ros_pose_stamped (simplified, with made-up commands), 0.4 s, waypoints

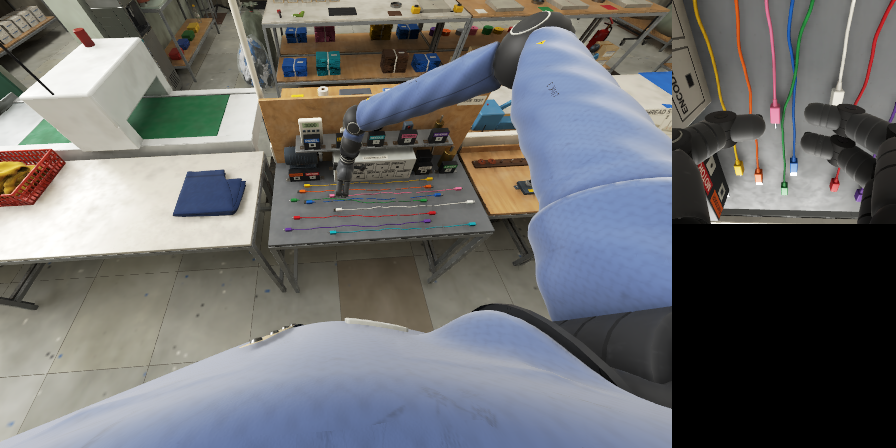R 803 -68 77, 2 15 -99, -100 6 -2, 33, tips 0 -28 159, 15 27 160, -15 27 160. Base. Camera 127 -10 878, 52 -3 -85, -6 -100 0
pose: {position: {x: 0.8025, y: -0.0684, z: 0.0774}, orientation: {x: -0.683, y: 0.726, z: 0.047, w: 0.061}}
gripper: {position: 0.0329}
thumb: {thumb_x: 0.0000, thumb_y: -0.0284, thumb_z: 0.1587}
index: {index_x: 0.0152, index_y: 0.0270, index_z: 0.1600}
middle: {middle_x: -0.0152, middle_y: 0.0270, middle_z: 0.1600}
base: {forward: 0.0000, left: 0.0000, turn_left: 0.000}

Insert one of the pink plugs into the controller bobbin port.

pose: {position: {x: 0.8240, y: -0.0527, z: 0.0368}, orientation: {x: -0.770, y: 0.635, z: 0.040, w: 0.047}}
gripper: {position: 0.0334}
thumb: {thumb_x: 0.0000, thumb_y: -0.0281, thumb_z: 0.1583}
index: {index_x: 0.0152, index_y: 0.0273, index_z: 0.1601}
middle: {middle_x: -0.0152, middle_y: 0.0273, middle_z: 0.1601}
